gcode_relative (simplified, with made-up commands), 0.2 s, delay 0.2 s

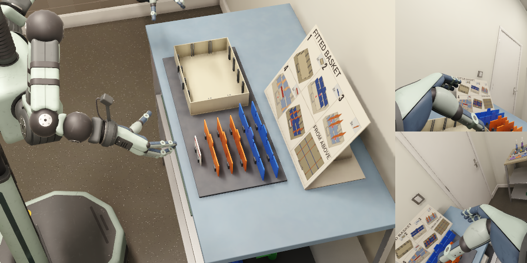R 317 -454 364, 92 30 -26, 20 -92 -34, 81, tips 13 -10 103, 18 89 104, 3 90 105, -11 90 102. L 578 82 261, -10 -96 -27, -88 22 -42, 81, tips 13 10 103, 18 -89 104, 3 -89 105, -11 -90 102. Base. Camera -4 -1331 1432, 28 59 -76, 89 -45 -2

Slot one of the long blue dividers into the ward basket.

T1 G91 G1 X-0.1 Y-0.3 Z-0.1
T2 G91 G1 X-0.1 Y-0.5 Z0.1
M100 (base) 3.0 -54.2 -3.1
